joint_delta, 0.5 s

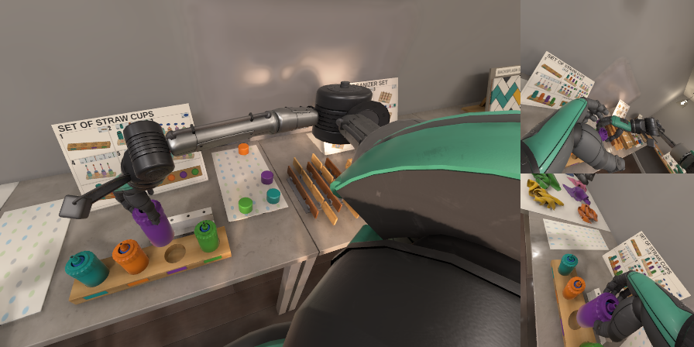R joints 77 49 -82 124 49 -75 63, 432 -74 239, -2 -1 -100, 97 26 -2, 49, tips 15 14 124, 21 77 125, 4 80 125, -13 74 121, -28 74 109. L joints 44 47 -32 80 142 -77 10, 465 155 388, -60 -80 -4, -80 60 0, 82, tips 15 2 125, 21 -95 125, 4 -95 125, -12 -96 122, -27 -96 106. Torso joints 388. Base. Head -44 42. Camera 67 -58 613, 52 -52 -68, -70 -72 1

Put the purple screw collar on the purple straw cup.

R539545514485658615237485t501523496i499489498m500492499r500498500l500500500 L500500500500500500500499t500499500i500500500m500500500r500500500l500500500 B500500500 E501500
